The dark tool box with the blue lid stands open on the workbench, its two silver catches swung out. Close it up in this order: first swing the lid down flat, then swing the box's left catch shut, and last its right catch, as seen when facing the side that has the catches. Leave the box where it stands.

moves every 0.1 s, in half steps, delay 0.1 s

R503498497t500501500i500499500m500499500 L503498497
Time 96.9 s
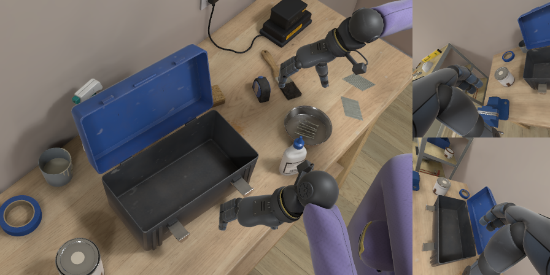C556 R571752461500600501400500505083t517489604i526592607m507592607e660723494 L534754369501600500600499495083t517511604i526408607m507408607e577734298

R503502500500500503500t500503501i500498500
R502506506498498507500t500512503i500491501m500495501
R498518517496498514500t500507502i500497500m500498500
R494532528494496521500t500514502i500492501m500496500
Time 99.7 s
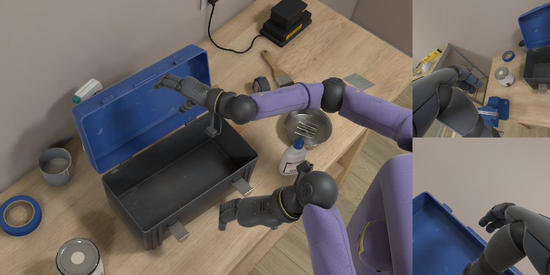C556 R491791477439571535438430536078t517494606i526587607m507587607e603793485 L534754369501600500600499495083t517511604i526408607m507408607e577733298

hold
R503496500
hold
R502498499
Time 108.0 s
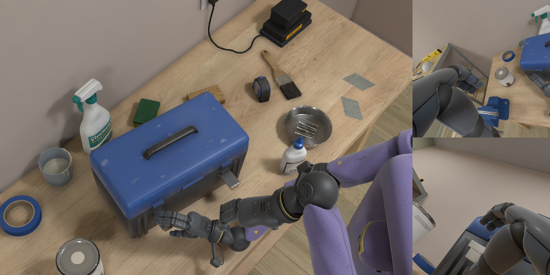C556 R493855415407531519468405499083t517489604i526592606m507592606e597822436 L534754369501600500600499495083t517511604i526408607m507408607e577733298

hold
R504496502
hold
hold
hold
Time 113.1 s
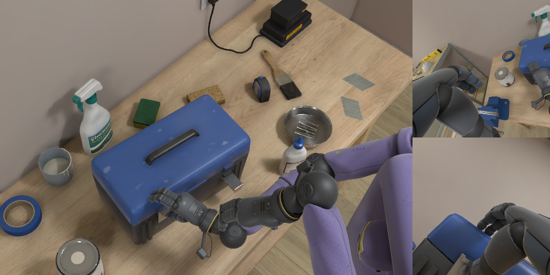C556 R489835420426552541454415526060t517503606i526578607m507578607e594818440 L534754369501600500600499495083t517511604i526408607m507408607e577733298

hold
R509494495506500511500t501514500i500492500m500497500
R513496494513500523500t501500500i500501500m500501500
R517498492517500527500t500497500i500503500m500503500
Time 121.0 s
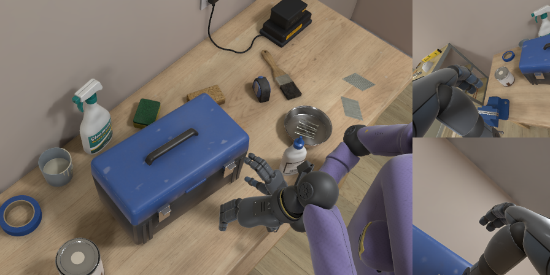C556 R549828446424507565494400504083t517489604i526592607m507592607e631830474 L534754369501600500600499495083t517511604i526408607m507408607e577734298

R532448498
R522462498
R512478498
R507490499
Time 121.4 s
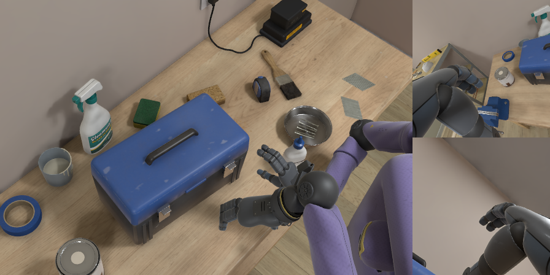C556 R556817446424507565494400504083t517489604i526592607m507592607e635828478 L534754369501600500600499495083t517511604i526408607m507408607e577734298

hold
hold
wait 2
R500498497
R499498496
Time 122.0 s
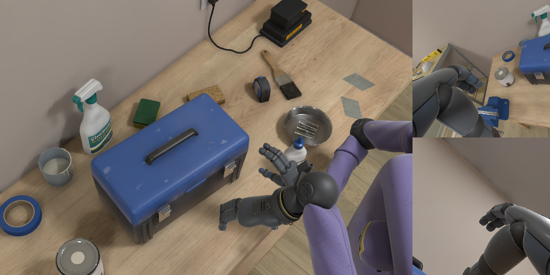C556 R556816446424507565494400503083t517489604i526592607m507592607e635828478 L534754369501600500600499495083t517511604i526408607m507408607e577734298

hold
hold
hold
hold
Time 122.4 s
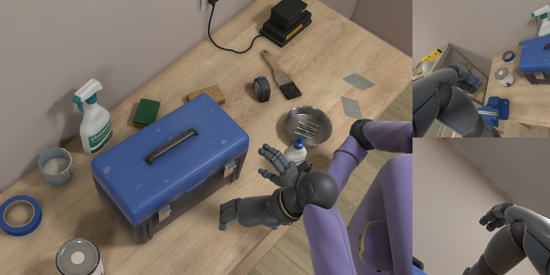C556 R556816445424507565494400503083t517489604i526592607m507592607e635828478 L534754369501600500600499495083t517511604i526408607m507408607e577734298

hold
hold
hold
hold
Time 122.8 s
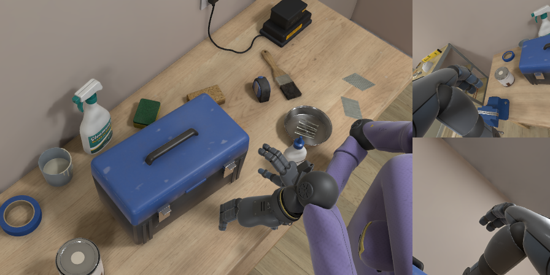C556 R556816445424507565494400503083t517489604i526592607m507592607e635828478 L534754369501600500600499495083t517511604i526408607m507408607e577734298

hold
hold
hold
hold
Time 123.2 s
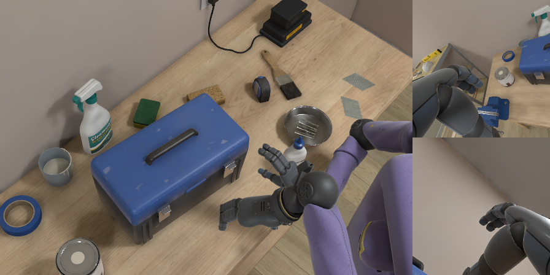C556 R556816445424507565494400503083t517489604i526592607m507592607e635828478 L534754369501600500600499495083t517511604i526408607m507408607e577734298

done
